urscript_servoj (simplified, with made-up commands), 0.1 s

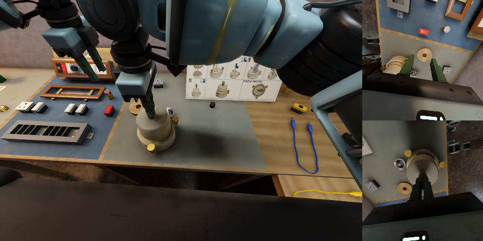R joints 132 -4 -82 86 101 -97 1, 418 105 992, 0 0 -100, -100 -1 0, 7. L joints 140 50 -92 97 -76 102 -40, 519 282 1024, 0 1 -100, 100 2 0, 42. Torso joints 355. Base. Camera 203 5 1244, 56 4 -82, 6 -100 0
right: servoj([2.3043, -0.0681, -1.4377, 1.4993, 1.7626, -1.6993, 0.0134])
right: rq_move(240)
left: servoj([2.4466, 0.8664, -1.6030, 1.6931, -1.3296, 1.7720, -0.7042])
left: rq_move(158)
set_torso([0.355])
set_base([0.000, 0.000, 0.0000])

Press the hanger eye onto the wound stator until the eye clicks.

right: servoj([2.2896, -0.0670, -1.4492, 1.5043, 1.7502, -1.6878, 0.0134])
right: rq_move(255)
left: servoj([2.4463, 0.8647, -1.6029, 1.6886, -1.3303, 1.7715, -0.7069])
set_base([0.000, 0.000, 0.0001])
